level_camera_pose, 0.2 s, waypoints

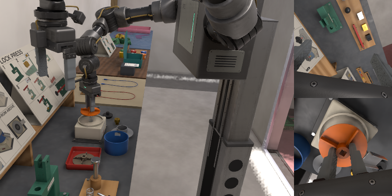R -226 544 1134, 1 100 0, -67 0 74, 23. L -200 217 603, 0 100 0, 74 0 -68, 110. Base. Camera 685, 3 39 92, 100 -7 0
R443636533501600500433500574023 L450554401500600500574500432110 B500500500

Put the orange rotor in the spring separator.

R444641534501600500433500574017
